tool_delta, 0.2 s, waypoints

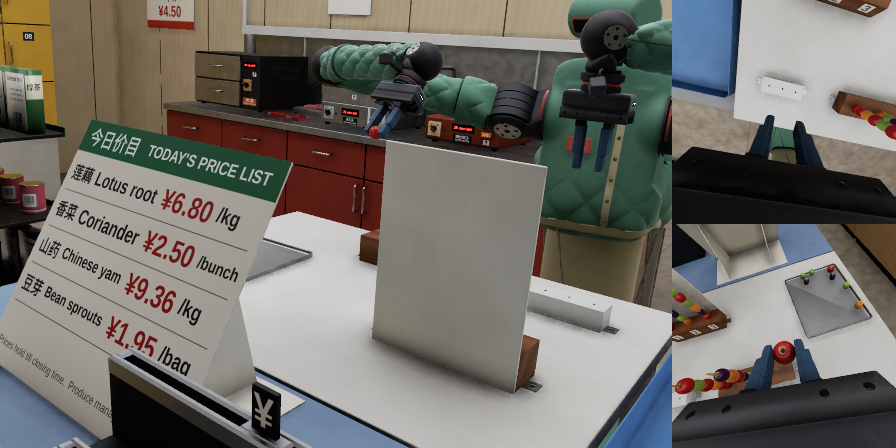R 98 191 1398, -49 70 -51, -73 0 69, 29. L 447 187 1101, 0 100 0, -78 0 63, 28. Base. Camera 476, 1 28 96, 100 -5 0

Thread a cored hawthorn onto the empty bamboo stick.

R486474484510499491496 L500500500501500500500 B500500500
